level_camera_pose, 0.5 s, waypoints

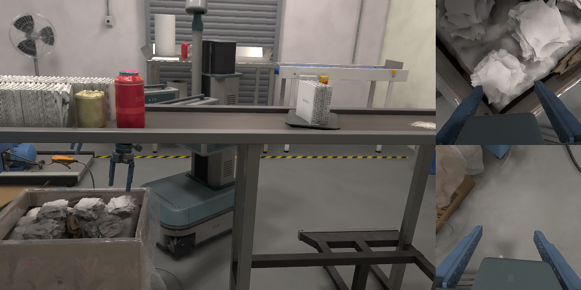R -690 612 1672, -29 93 -22, -60 0 80, 80. L -370 622 1295, -11 97 -20, -88 0 47, 80. Camera 1152, 1 32 95, 100 -4 0
R328653668471593478440500580080 L408656574489597480412500547080

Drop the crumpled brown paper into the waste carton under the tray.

done
